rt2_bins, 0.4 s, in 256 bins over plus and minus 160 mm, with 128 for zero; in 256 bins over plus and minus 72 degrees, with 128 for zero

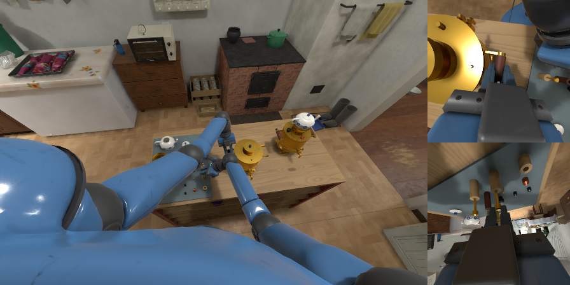R 438 170 113, -8 64 -77, -99 -12 0, 12. L 555 41 168, -41 -33 -85, -37 91 -17, 21. Base. Head 14 56. Camera 100 18 945, 55 14 -83, 25 -97 0

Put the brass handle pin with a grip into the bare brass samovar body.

0 128 126 169 128 128 128 255 128 128 128 128 128 128 255 128 128 128 128 128
